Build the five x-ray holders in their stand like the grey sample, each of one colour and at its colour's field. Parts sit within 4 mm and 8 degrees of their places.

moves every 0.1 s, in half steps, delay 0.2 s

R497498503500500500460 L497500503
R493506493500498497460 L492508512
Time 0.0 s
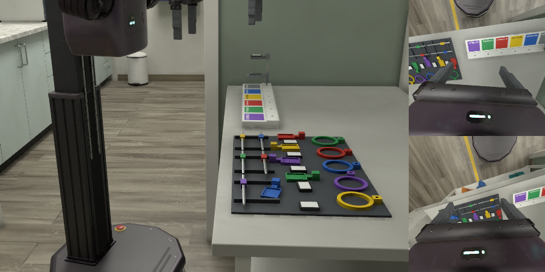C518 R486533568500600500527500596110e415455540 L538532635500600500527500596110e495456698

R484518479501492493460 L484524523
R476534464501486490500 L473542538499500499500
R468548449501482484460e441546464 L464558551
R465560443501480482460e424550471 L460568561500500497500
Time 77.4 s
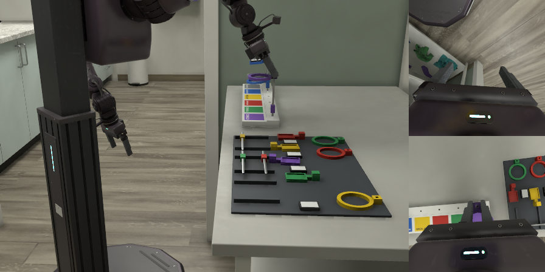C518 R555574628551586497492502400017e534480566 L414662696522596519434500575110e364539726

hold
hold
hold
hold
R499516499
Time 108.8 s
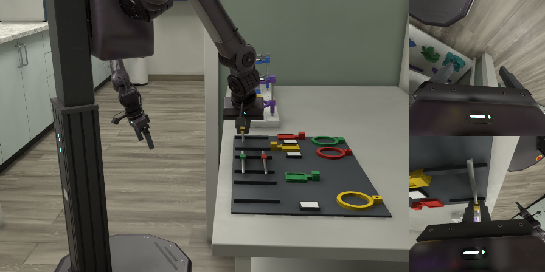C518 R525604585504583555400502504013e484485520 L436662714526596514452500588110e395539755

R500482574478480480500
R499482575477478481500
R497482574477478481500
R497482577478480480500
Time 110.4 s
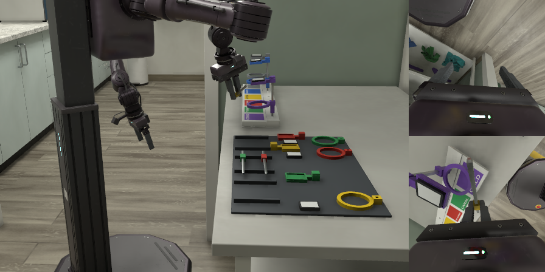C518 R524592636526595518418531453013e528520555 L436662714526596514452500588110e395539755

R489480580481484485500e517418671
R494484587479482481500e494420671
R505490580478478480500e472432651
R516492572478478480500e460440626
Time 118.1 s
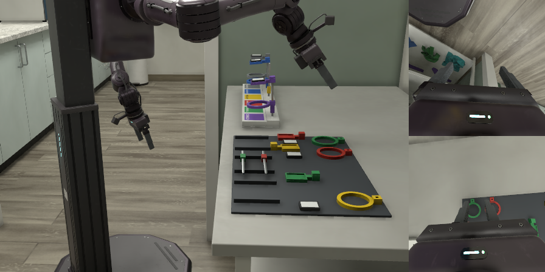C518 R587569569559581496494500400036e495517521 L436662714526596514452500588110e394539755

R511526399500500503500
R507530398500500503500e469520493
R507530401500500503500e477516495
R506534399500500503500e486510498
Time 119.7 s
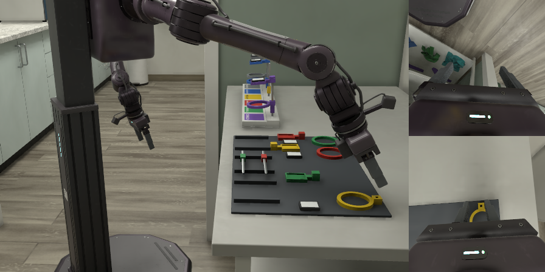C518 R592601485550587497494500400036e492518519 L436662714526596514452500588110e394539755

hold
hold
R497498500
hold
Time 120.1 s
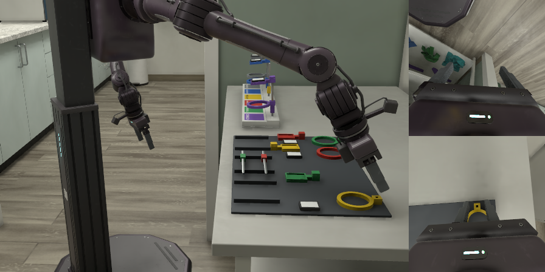C518 R592602483550586497494500400036e494516520 L436662714526596514452500588110e394539755

R497508500
R496526502
R497536503
R497534503
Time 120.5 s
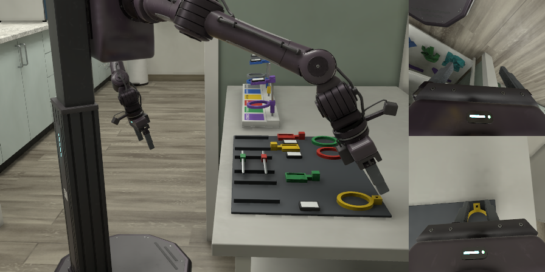C518 R592604483550586497494500400036e495516521 L436662714526596514452500588110e394539755

R496524502
R496510502
hold
R496496502500502500500
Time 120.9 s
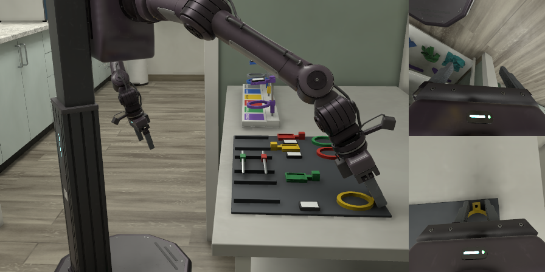C518 R592611483550587497494500400036e499515522 L436662714526596514452500588110e394539755

R496496502500502500464
R499496501500500500500
hold
hold
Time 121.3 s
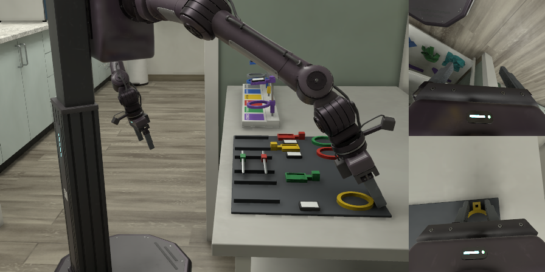C518 R592611483550587497493500400036e499515523 L436662714526596514452500588110e394539755

hold
hold
hold
R496496502
hold
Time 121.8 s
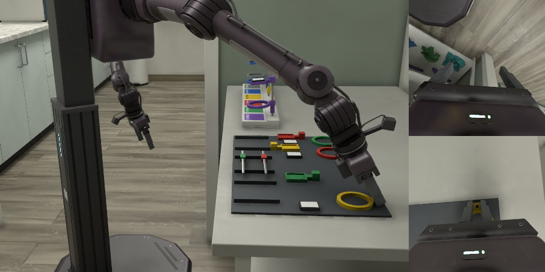C518 R592611483550587497493500400017e499515523 L436662714526596514452500588110e394539755

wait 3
R497496503
R496494504
R496494504
hold
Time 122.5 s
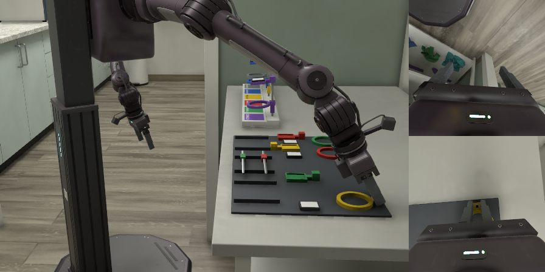C518 R592611483550587497494500400017e499515523 L436662714526596514452500588110e394539755

R496496502
hold
R496494502
R497476503
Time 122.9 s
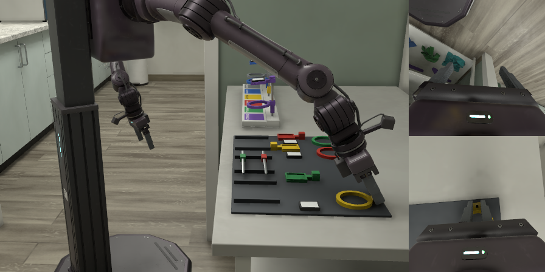C518 R592610484550587497494500400017e498515522 L436662714526596514452500588110e394539755

R498458509
R497454530e472494483
R498456552
R499458575
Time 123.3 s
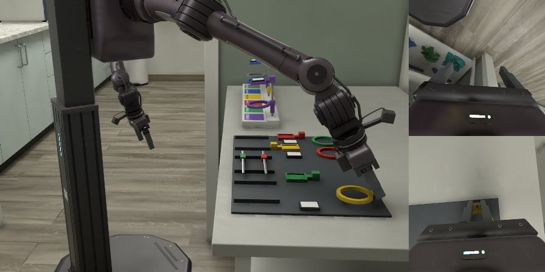C518 R592606484550587497493500400017e495516521 L436662714526596514452500588110e394539755

R502456595
R503458600
R503460600
R501462602
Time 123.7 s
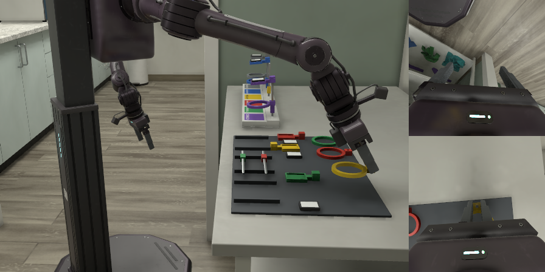C518 R592597500550587496493500400017e487515517 L436662714526596514452500588110e394539755

R498462599
R498462599
R498464602e520500508
R496466602e523504510
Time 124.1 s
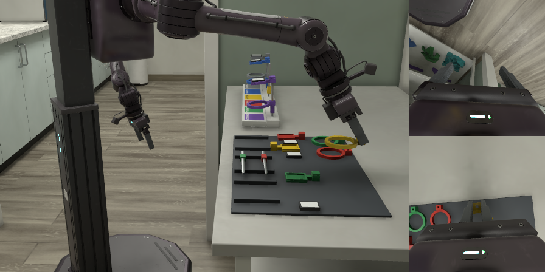C518 R593589522550587496493500400017e485515516 L436662714526596514452500588110e394539755

R496466602
R493468602500500500500
R490472602
R490470602
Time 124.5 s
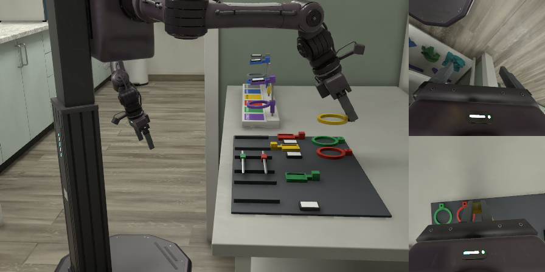C518 R592582544550586497493500400017e489515518 L436662714526596514452500588110e394539755

R487472602
R484474603
R484476603
R484476603
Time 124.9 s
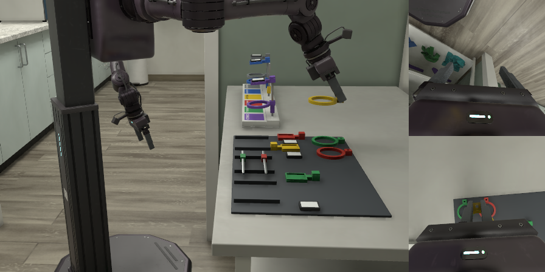C518 R591576567550587496493500400017e499512522 L436662714526596514452500588110e394539755

R483478604e560474553
R480478604
R480478601
R477484604e557468571
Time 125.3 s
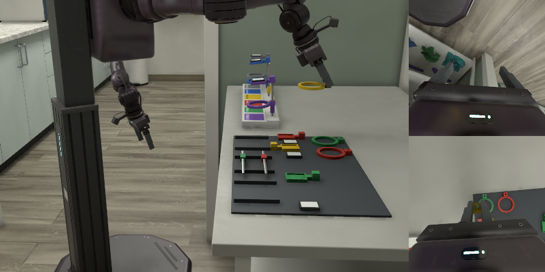C518 R587571590550587496493500400017e511508532 L436662714526596514452500588110e394539755

R477486604e551450580
R476486603e543436589
R472488602e534432596
R470490600e524432604
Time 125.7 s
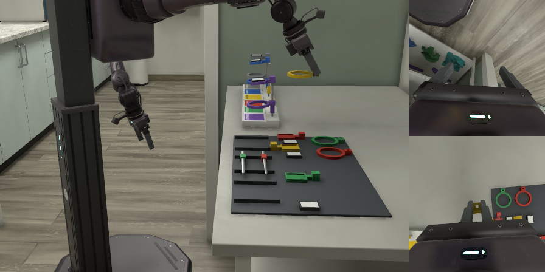C518 R583567612550587496493500400017e523499547 L436662714526596514452500588110e394539755

R470492600e516436607
R470496600e513458607
R469500599e509478606
R464502601e499478608
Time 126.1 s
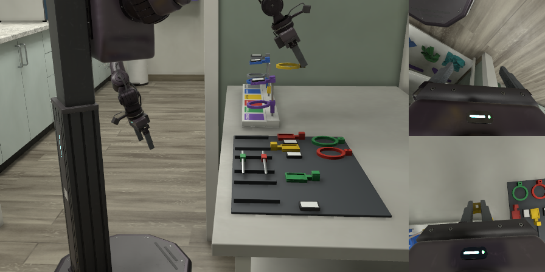C518 R577566635550587496493500400017e529485569 L436662714526596514452500588110e394539755

R463502599e493482608
R463504596e491496604
R461508595e482498605
R461510595e470498606
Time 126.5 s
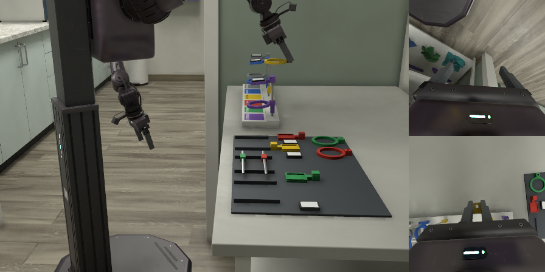C518 R570566658550587496493499400017e529479592 L436662715526596514452500588110e394539755

R461508595501502499500e466504602
R461510589e459504598
R464510581e458510587
R471508563e467518565
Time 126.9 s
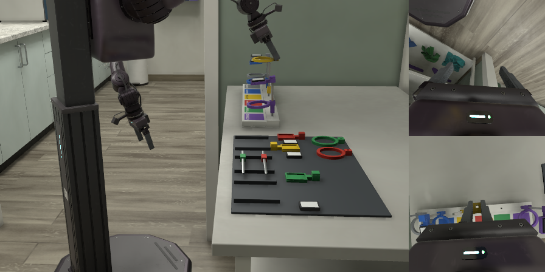C518 R562568680550587496492499400017e523479615 L436662715526596514452500588110e394539755

R479506543 L500498497
R488504519
R494500503
hold
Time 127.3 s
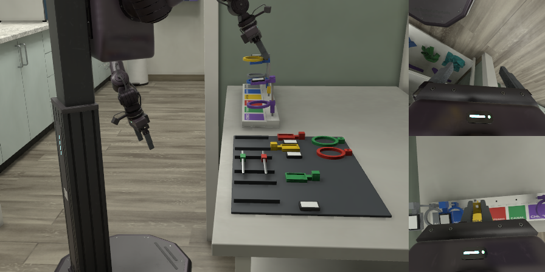C518 R555570695550586496492500400017e516481630 L436662715526596514452500588110e394539755

hold
R500498497
hold
R501500496
R502500491
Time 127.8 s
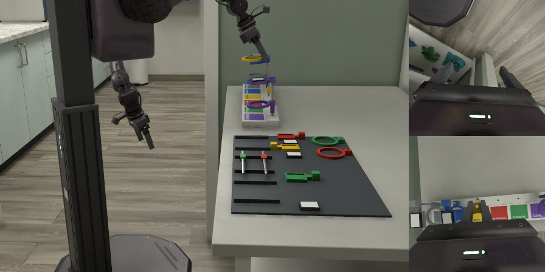C518 R555571696550586496492500400017e515482630 L436662715526596514452500588110e394539755

hold
hold
hold
R508500497
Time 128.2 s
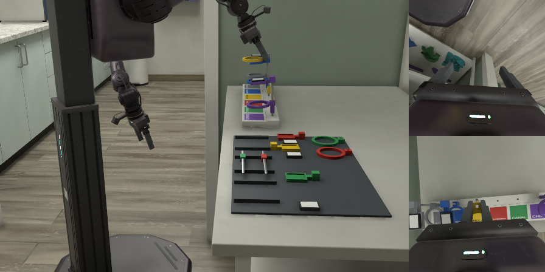C518 R556571695550586496492500400017e516482630 L436662715526596514452500588110e394539755

R517502496
R521502495
R518502495
R511508497
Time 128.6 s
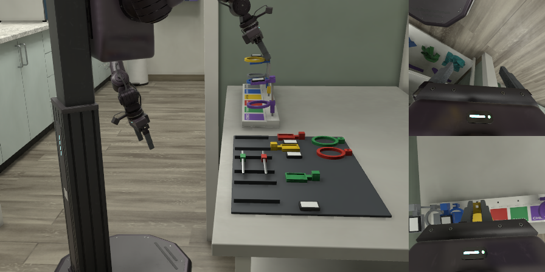C518 R558571695550586496492500400017e516482630 L436662715526596514452500588110e394539755

R503514497
R498518496
R498520496
R498514496
